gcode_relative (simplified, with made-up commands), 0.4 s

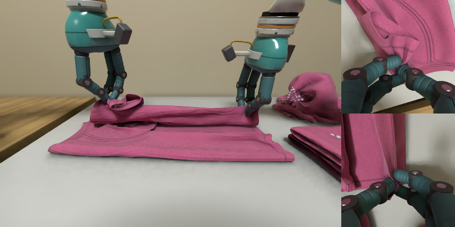R 512 -185 57, 18 0 -98, 98 -1 18, 0, tips 0 -10 144, 12 3 146, -12 1 146. L 494 136 90, 13 1 -99, -83 54 -10, 0, tips 0 7 144, 12 -4 147, -12 4 143. Base. Head 0 23. Camera 192 0 171, 92 0 -39, 0 -100 0

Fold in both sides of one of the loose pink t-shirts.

T1 G91 G1 X15.9 Y0.2 Z4.3 A0.0 B1.5 C0.0 S0.4
T2 G91 G1 X30.5 Y-0.4 Z5.5 A-1.1 B1.5 C10.5 S0.3
